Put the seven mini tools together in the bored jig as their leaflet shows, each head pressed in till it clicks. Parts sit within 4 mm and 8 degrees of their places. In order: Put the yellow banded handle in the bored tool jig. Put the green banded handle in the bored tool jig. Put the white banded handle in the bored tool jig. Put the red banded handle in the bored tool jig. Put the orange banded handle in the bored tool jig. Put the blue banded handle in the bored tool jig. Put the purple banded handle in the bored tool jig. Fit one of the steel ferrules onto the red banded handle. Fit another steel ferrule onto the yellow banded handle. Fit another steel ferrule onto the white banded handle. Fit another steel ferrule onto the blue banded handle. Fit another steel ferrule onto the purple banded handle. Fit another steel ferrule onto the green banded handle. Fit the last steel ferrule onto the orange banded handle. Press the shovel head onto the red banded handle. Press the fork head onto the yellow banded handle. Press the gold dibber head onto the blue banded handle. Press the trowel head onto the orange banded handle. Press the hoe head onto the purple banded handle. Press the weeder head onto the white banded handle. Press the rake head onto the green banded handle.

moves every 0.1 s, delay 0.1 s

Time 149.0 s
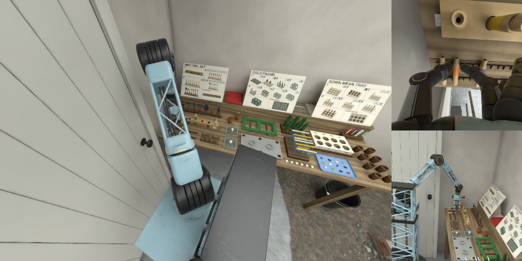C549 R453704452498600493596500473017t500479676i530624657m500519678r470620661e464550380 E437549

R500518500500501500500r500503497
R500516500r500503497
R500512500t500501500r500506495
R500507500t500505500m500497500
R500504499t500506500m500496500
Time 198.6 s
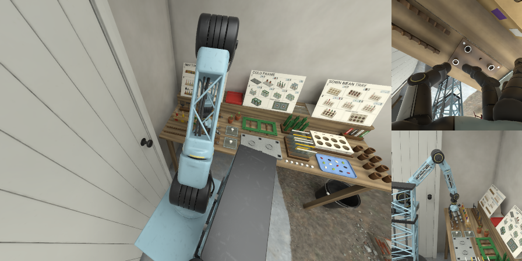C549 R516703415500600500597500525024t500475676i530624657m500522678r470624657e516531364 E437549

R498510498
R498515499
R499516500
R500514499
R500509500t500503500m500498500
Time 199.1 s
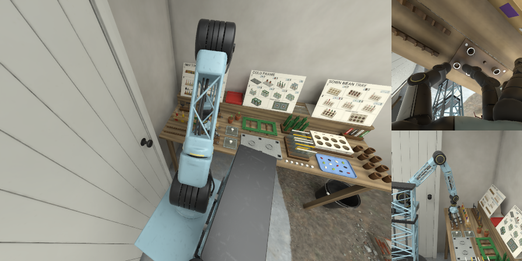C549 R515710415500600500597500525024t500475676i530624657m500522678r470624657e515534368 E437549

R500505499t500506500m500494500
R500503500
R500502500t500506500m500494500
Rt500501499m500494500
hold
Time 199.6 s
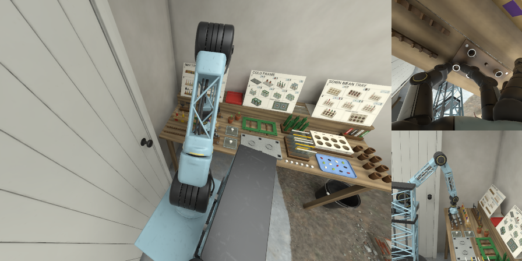C549 R515712415500600500597500524016t500478677i530624657m500517678r470624657e515536371 E437549

Rt500505498m500497499
Rt500509497i500497503m500494497r500496503
Rt500510497i500493506m500492496r500493506
R500500500i500493506m500492497r500492506
R500494500i500492506r500492506
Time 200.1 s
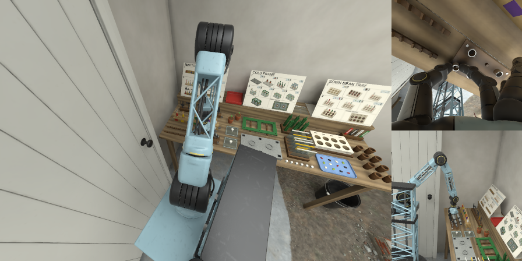C549 R515712415500600500597500524013t500478676i530620661m500515677r470620661e515536371 E437549

R500487500i500492506r500492506
R499476501t500507498i500492506m500493498r500492505
R495467506t500504499i500492505m500496499r500492505
R486459518i500493504r500493504
R477456531i500496502m500494498r500498502e490486482
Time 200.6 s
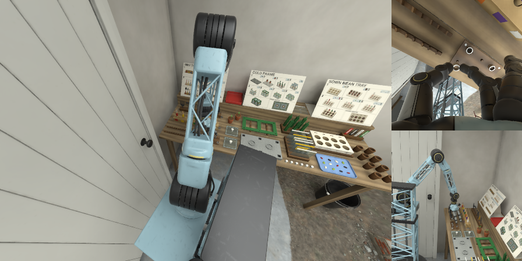C549 R513701417500600501597500524013t500480676i530608669m500516678r470607669e514530364 E437549

R469460542t500505499m500492497r500499501
R464467548t500506498i500498501r500498501
R460475552i500496502m500491496r500496502
R458481554t500506498i500494503m500490496r500494503e484514521
R459486555i500494504r500494504
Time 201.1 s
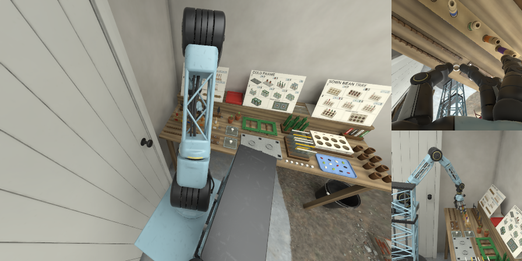C549 R496682441500600500597500524012t500480676i530603672m500516678r470603672e505528362 E437549

R459489555i500494503m500491497r500494503
R461494550i500495503r500495502
R466498544
R478501530e492518519
R487503517
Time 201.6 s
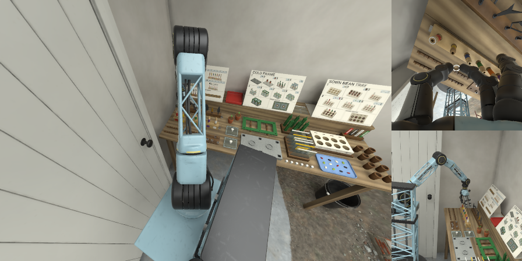C549 R475678467500600499597500525012t500480676i530596676m500516678r470595676e495539376 E437549

R495502507
R497501503t500505498i500501499m500493497r500502500
Rt500503499i500506497m500495498r500507497
R500500500i500510495r500509495
Ri500510495r500509495
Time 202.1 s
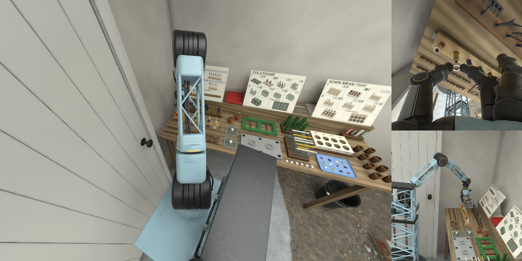C549 R473679470500600500597500525013t500480676i530599674m500516678r470600674e494543379 E437549

R500500500i500508495r500507496
hold
Ri500503498r500503498
hold
R499501500
R499504499
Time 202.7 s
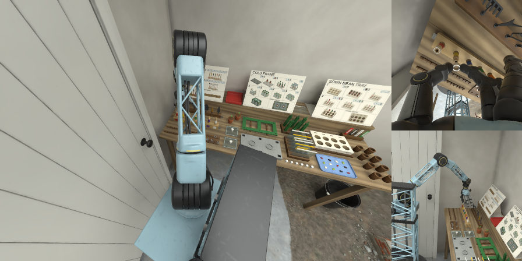C549 R473679471500600500597500525013t500480676i530609668m500516678r470609669e494543379 E437549

R499509499
R500512499
R500512500
R500509500
R499506500
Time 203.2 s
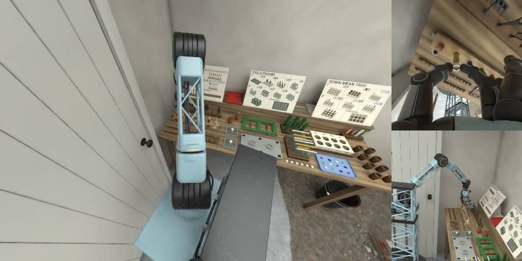C549 R473684470500600500597500525013t500480676i530610668m500516678r470609668e494545381 E437549

R499506499
R500508499
R500509500
hold
hold
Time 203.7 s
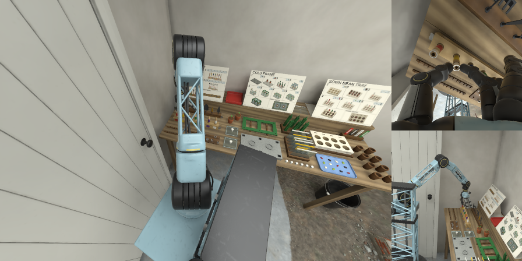C549 R473688470500600500597500525013t500480676i530609668m500516678r470609668e493547383 E437549

hold
hold
Rt500503499i500501500m500496498r500501500
Rt500501500i500501500m500498500
Rt500499500i500499500m500501500r500499500
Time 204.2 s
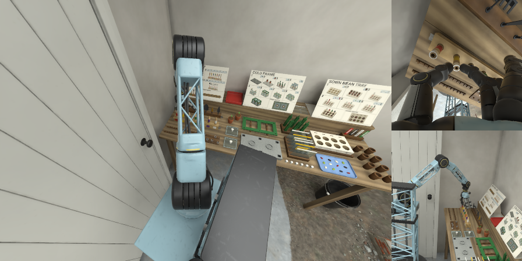C549 R473688470500600500597500525013t500480676i530610668m500517678r470610668e493547383 E437549

hold
Rt500499500m500501500
Rt500499500m500501500
Rt500496500i500501500m500503500r500501500
Rt500495500m500504500
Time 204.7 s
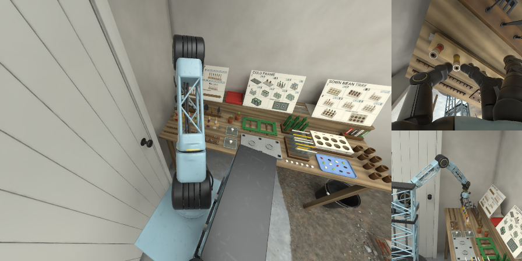C549 R473688470500600500597500525017t500478677i530609668m500518678r470609668e493547383 E437549

Rt500497500i500505497r500505497
Ri500509493r500509493
Ri500511492r500511492
R500494500t500500499i500509493r500510493
R502488498i500506495r500506495
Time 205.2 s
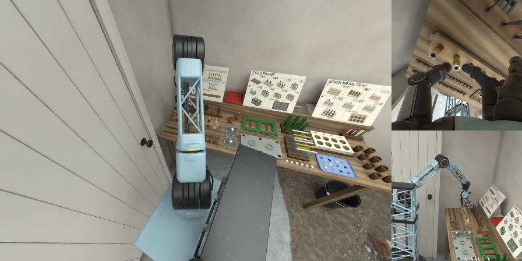C549 R473688470500600500597500525024t500475677i530620661m500522678r470619661e493547383 E437549

R512485491r500503497
R523486482i500504496
R537490473e523480480
R547494465r500501499
R553499461i500503497
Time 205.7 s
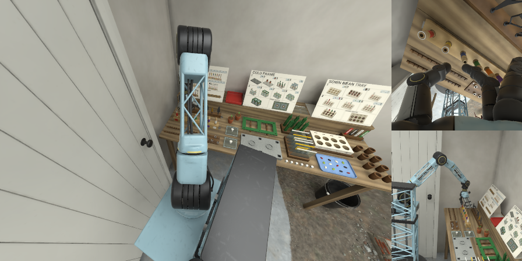C549 R485682461500600501597500525024t500475676i530622660m500522678r470624657e499539376 E437549

R553503460
R553506460e527486480
R553508460e528489481
R553511461i500503497
R552515461499500500500
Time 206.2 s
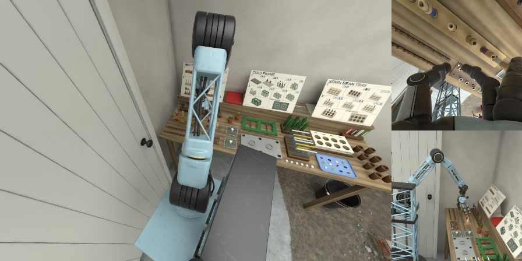C549 R513685440500600501597500525024t500475676i530621661m500522678r470624657e512530363 E437549

R551518462
R549522463i500503497e528502493
R542527468
R533530475i500503497
R519525485i500506494
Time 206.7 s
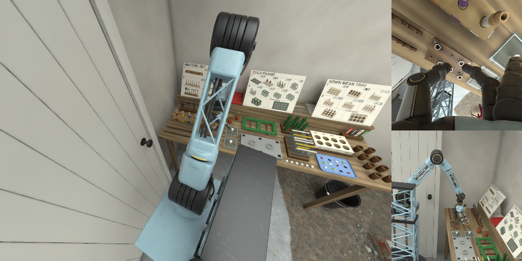C549 R538697421499600500597501525024t500475676i530618663m500522678r470624657e527530359 E437549

R508517494
R502508498
R500504499
hold
hold
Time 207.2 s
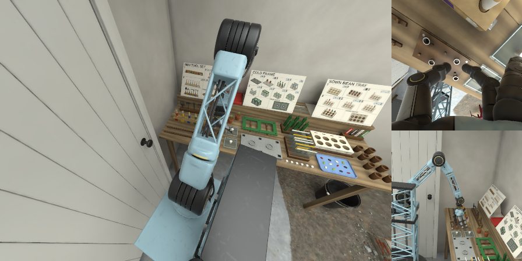C549 R542703418500600500597500525024t500475676i530619662m500522678r470624657e531534362 E437549

hold
R500505500
R500511500
R500515500
R500515500
R500513500
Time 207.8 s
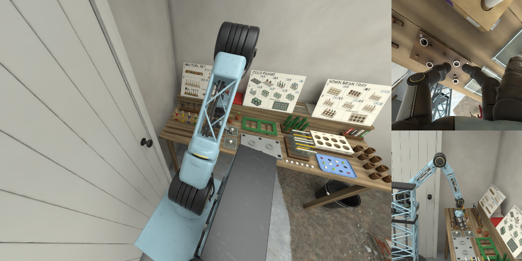C549 R542707418500600500597500525024t500475676i530619662m500522678r470624657e531536365 E437549

R501509500t500501500m500498500
R500506500t500505500m500494500
R500504499
Rt500505500m500494500
Rt500505500m500494500
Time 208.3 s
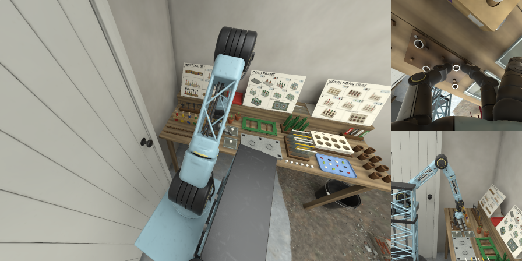C549 R542712419500600500597500525017t500478676i530619662m500518678r470624657e532539368 E437549

Rt500501500m500498500
Rt500503499i500504496m500494498r500498502
Rt500505498i500500499m500491496r500495505
Ri500496503r500493506
R500501500t500506498i500495504m500490496r500492506
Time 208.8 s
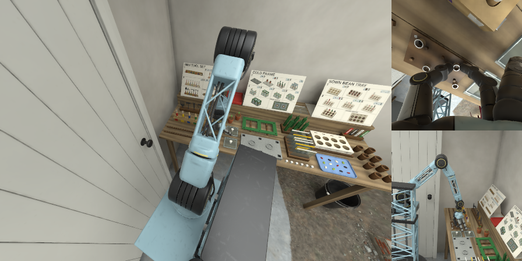C549 R542712418500600500597500525013t500480676i530617663m500516678r470623658e532539368 E437549

R500496500i500496503r500492506
R500489500i500497502r500492506
R500480502r500492505e500488487
R501472505r500492505
R502463517i500501499r500492505
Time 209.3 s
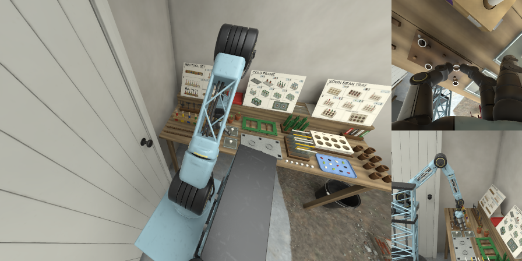C549 R542707419500600500597500525012t500480676i530607671m500516678r470610668e532536365 E437549

R502457529r500492505
R503458541r500492504
R504462548
R503470549i500504497m500491497r500495502e501506508
R503477544
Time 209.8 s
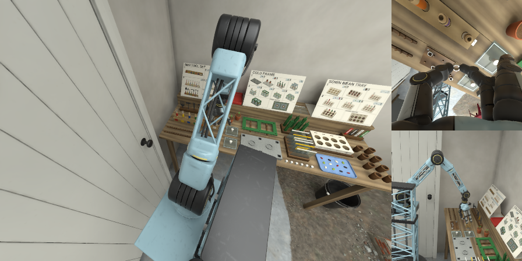C549 R544686435500600500597500525012t500480676i530603673m500516678r470598675e528531360 E437549

R503486530
R501493517
R500497508
R501498504
Rr500498501
